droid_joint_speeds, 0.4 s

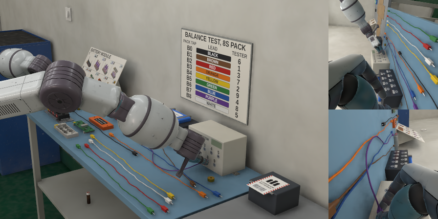R joints -26 136 11 63 45 50 5, 946 -522 41, 78 4 -62, 0 100 7, 0, tips 22 45 153, 24 70 155, 9 56 79. L joints 125 53 -85 123 54 -37 -19, 756 38 165, 79 -7 -61, 1 100 -9, 5, tips 21 -40 153, 24 -76 155, 8 -55 93. Torso joints 275. Base. Camera -26 -1702 763, 53 78 -32, 83 -56 0

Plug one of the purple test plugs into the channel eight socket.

[0.08, -0.04, -0.02, 0.11, -0.02, -0.04, -0.03, 1.00, 0.000, 0.000, 0.000, 0.000, 0.000, 0.000, 0.000, 0.000, 0.000, 0.00, 0.01, 0.00, 0.01, 0.00, 0.00, 0.01, 0.96, 0.000, 0.000, 0.000, 0.000, 0.000, 0.000, 0.000, 0.000, 0.000, 0.000, 0.000, 0.000, 0.000]
